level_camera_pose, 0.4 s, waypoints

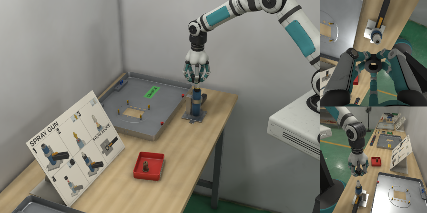R 160 947 1718, 0 100 0, 55 0 -83, 36, tips 0 -25 146, 23 -8 146, 15 21 146, -16 22 146, -25 -9 146. Camera 1191, 0 54 84, 100 1 0
R540737679500600500555500417036t500500500i500500500m500500500r500500500l500500500

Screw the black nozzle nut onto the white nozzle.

R543737691500600500550500413021t500513494i484505492m488485491r511483491l519508490
